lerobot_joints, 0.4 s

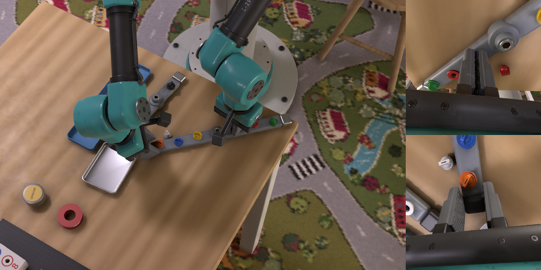R joints -3 70 46 9 74 70, 787 -141 22, -18 46 -87, 93 38 0, 27. L joints -18 59 83 -26 48 7, 713 51 35, 0 0 -100, -50 -87 0, 3. Camera 1473 47 1301, -50 -5 -87, -13 99 2
{"right_j1.pos": -3.1, "right_j2.pos": 70.1, "right_j3.pos": 46.1, "right_j4.pos": 8.8, "right_j5.pos": 74.3, "right_j6.pos": 69.6, "right_grip.pos": 29, "left_j1.pos": -17.6, "left_j2.pos": 59.0, "left_j3.pos": 82.8, "left_j4.pos": -26.3, "left_j5.pos": 47.7, "left_j6.pos": 7.2, "left_grip.pos": 3}

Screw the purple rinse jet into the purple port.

{"right_j1.pos": -3.1, "right_j2.pos": 70.1, "right_j3.pos": 46.0, "right_j4.pos": 8.8, "right_j5.pos": 74.4, "right_j6.pos": 69.6, "right_grip.pos": 0, "left_j1.pos": -17.6, "left_j2.pos": 59.0, "left_j3.pos": 82.9, "left_j4.pos": -26.3, "left_j5.pos": 47.5, "left_j6.pos": -40.2, "left_grip.pos": 0}
